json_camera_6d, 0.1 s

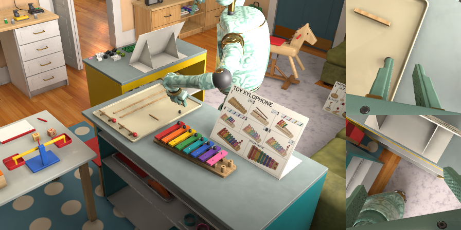R 132 -705 2430, -41 73 54, 10 -55 83, 110. L 51 -64 1996, 29 51 81, 80 33 -50, 29. Base. Camera 1127, 0 -84 -55
{"right": {"position": [0.132, -0.705, 2.430], "rotation": [-0.908, -0.393, -0.149, 0.105, -0.555, 0.825], "gripper": 0.110}, "left": {"position": [0.051, -0.064, 1.996], "rotation": [0.522, -0.795, 0.308, 0.801, 0.333, -0.497], "gripper": 0.029}, "base": [0.000, 0.000, 0.000]}

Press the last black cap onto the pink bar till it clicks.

{"right": {"position": [0.133, -0.705, 2.431], "rotation": [-0.907, -0.396, -0.147, 0.108, -0.553, 0.826], "gripper": 0.110}, "left": {"position": [0.041, -0.061, 2.023], "rotation": [0.547, -0.784, 0.293, 0.781, 0.352, -0.516], "gripper": 0.029}, "base": [0.000, 0.000, 0.000]}
